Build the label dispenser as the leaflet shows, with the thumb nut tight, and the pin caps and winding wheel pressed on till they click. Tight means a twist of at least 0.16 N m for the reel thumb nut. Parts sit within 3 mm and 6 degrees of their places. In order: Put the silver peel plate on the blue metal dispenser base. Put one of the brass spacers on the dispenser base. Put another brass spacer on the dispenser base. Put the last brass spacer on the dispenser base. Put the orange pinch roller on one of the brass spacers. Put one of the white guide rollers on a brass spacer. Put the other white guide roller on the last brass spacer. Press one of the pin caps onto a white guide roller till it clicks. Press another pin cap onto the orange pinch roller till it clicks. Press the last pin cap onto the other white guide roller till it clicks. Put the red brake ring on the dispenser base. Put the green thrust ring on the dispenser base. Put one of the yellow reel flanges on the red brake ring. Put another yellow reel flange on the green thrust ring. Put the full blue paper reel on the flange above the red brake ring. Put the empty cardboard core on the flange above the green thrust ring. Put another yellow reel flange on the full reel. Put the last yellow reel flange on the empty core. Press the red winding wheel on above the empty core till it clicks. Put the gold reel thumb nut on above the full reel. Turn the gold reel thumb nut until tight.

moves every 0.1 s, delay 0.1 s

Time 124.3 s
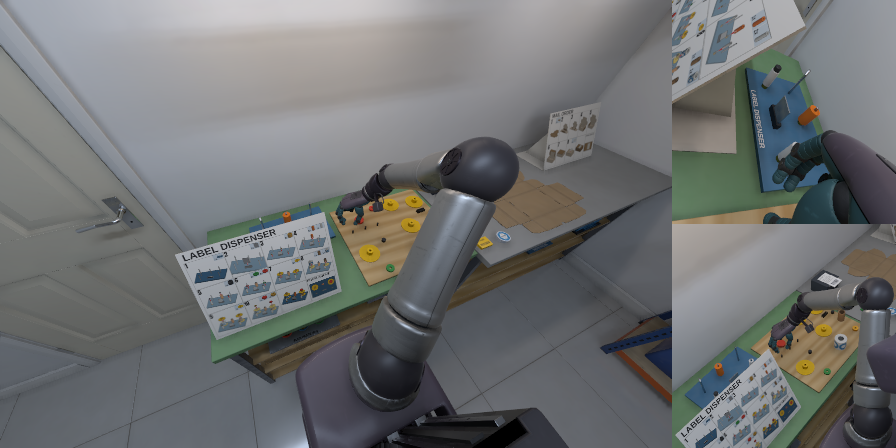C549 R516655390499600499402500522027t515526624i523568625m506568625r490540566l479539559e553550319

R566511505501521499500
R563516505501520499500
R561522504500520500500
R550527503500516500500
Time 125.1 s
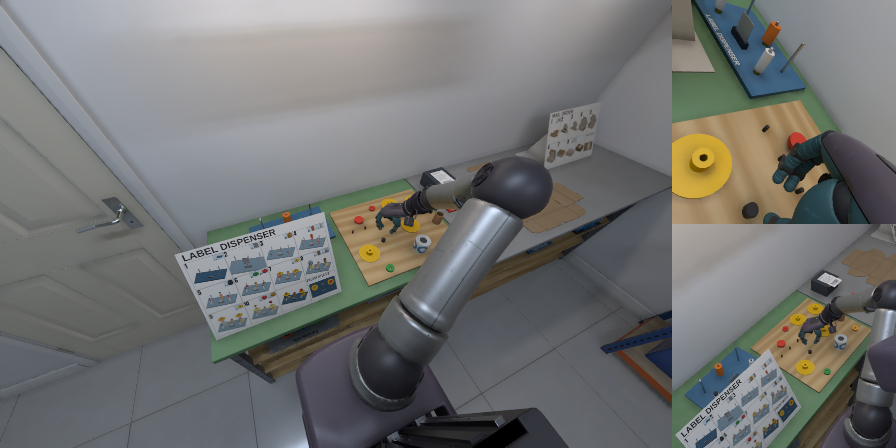C549 R550669393500600500418500557027t515526624i523568625m506568625r490540566l479539559e567557317

R500500499500500500500
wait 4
R499499499
R498499499
hold
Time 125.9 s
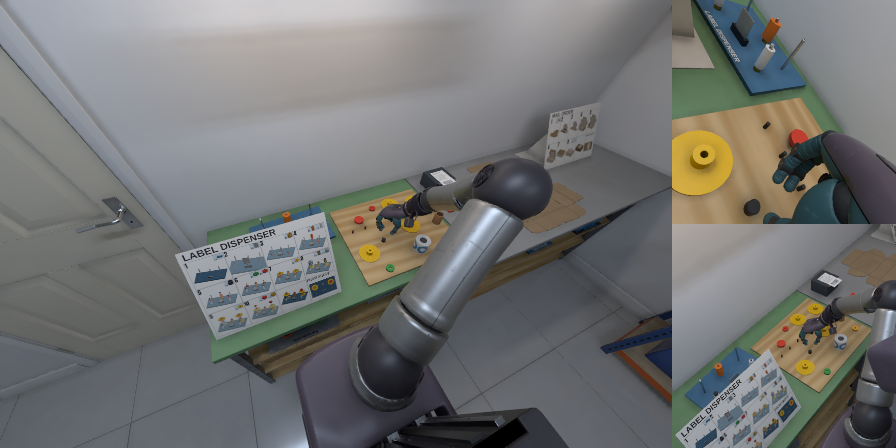C549 R551670393500600500418500557027t515526624i523568625m506568625r490540566l479539559e568558317

hold
hold
R500509498
R500520498e505511509
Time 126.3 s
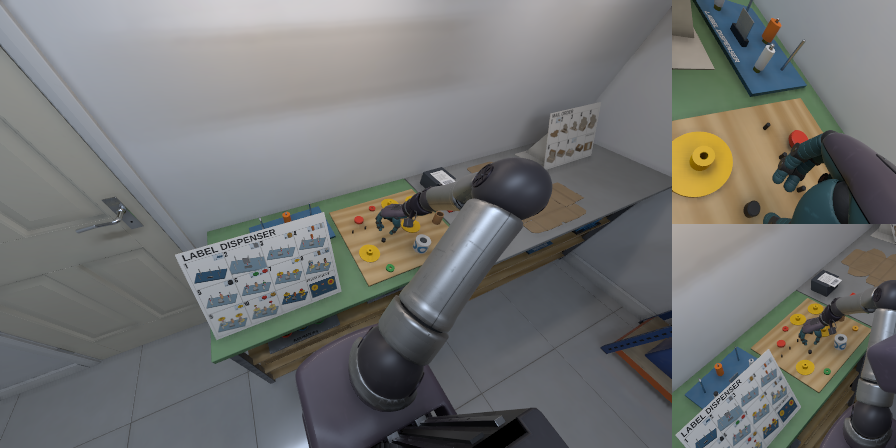C549 R550670393500600500418500557027t515526624i523568625m506568625r490540566l479539559e568558318

R500530498
R500533498t500503500i500497500m500497500
R500528498t500506499i500498500m500497499r500500499
R500520499t500502500i500498500m500498500r501500500
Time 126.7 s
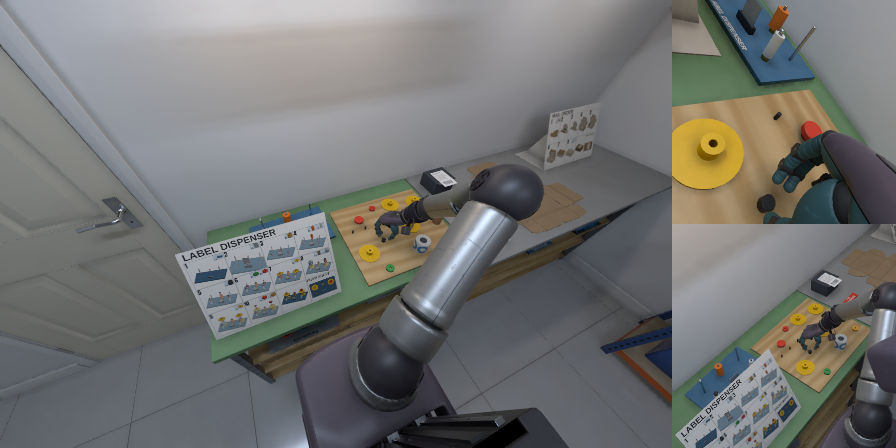C549 R550680393500600499418500557025t515527624i523567625m506567625r490540566l479539559e571563321

R499511499t500506499i500498500m500497500r500500499
Rt500498500i500501500m500501500r500500501
Rt500498500i500500501m500501500
Rt500502500i500496500m500496500
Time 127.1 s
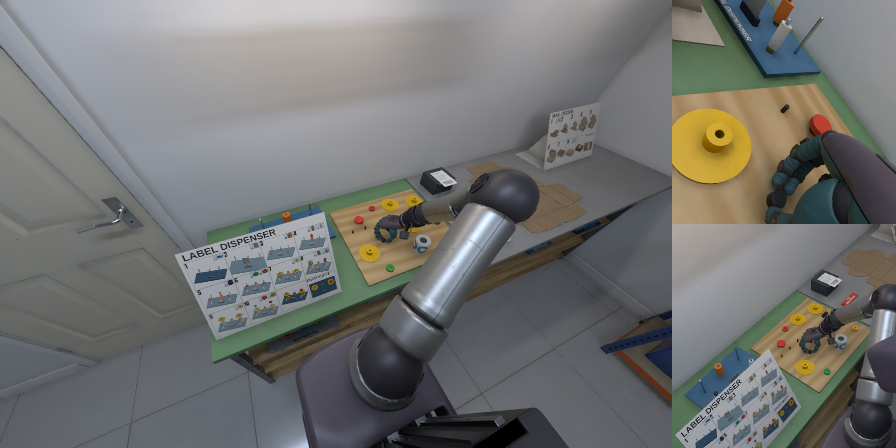C549 R550685393500600500418500557020t515530624i523566625m506565625r490540566l479539559e573566323

Rt500503500m500496500
R500499499i500494499m500495500
Rt500503500i500495500m500495500
hold
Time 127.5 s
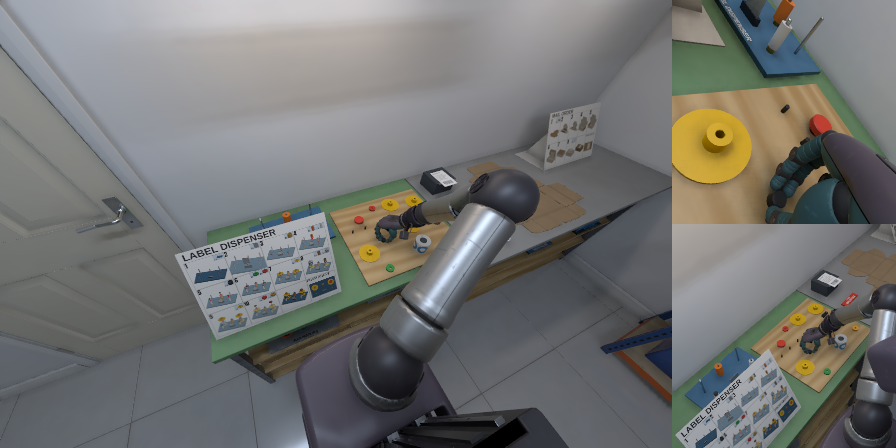C549 R550685393500600500418500557014t515532624i524560625m506561625r490540567l479539559e573566323

Rt500499500i500501500m500500499r500500499
R500497499t501508498i499498499m500497498r500500498l500500499
R497486499t501516495i499494498m499494497r500500497l500500497
R492473501t502520493i499491497m499491497r500500497l501500497
